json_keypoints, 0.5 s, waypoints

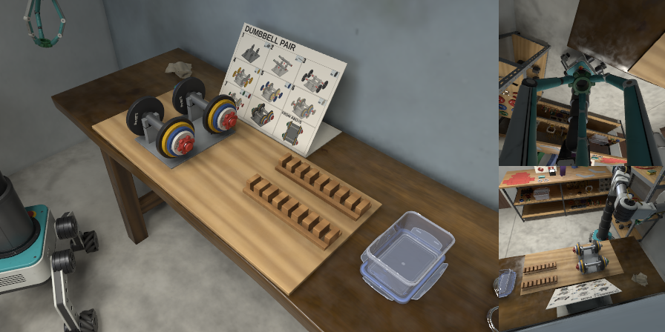R 289 -274 235, -18 23 -96, -92 -39 8, 35, tips 0 -24 198, 21 12 199, -20 13 199. Base. Camera -1113 -591 797, 72 -20 -66, -27 -96 0
{"arm": {"points": [310.5, -301.2, 350.2, 314.0, -262.9, 233.3, 263.6, -284.2, 237.7], "thumb": [0.0, -23.7, 198.1], "index": [21.0, 11.9, 198.7], "middle": [-19.9, 12.9, 198.8]}, "base": [0.0, 0.0, 0.000]}

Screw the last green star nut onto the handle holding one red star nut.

{"arm": {"points": [288.6, -340.4, 306.3, 226.9, -324.9, 202.6, 220.6, -364.0, 208.2], "thumb": [0.0, -13.7, 196.1], "index": [3.9, 4.7, 193.7], "middle": [-2.9, 2.9, 192.8]}, "base": [0.1, -0.2, 0.000]}
